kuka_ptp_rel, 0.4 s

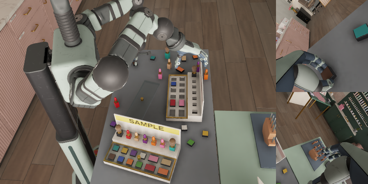R joints 155 39 62 114 73 -16 -19, 462 -188 449, 0 0 -100, 100 0 0, 81, tips 13 -10 103, 18 89 104, 3 90 105, -11 90 102. L joints 101 25 15 119 60 20 93, 305 383 17, 0 0 -100, 10 -100 0, 24, tips 13 -21 104, 20 -57 105, 5 -58 105, -8 -34 53. Torso joints 817. Base. Camera 217 -915 1120, 4 69 -72, 98 -17 -10

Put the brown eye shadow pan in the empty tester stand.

R: PTP_REL {A1 -0.06, A2 0.07, A3 -0.02, A4 0.15, A5 -0.05, A6 0.12, A7 0.08}
L: PTP_REL {A1 7.42, A2 0.50, A3 1.48, A4 5.89, A5 3.61, A6 -1.96, A7 -1.10}
L: GRIP(9.0)
L: SET_ring({ring_x 0.0, ring_y -0.1, ring_z -2.6})
SET_torso({t1 0.9})
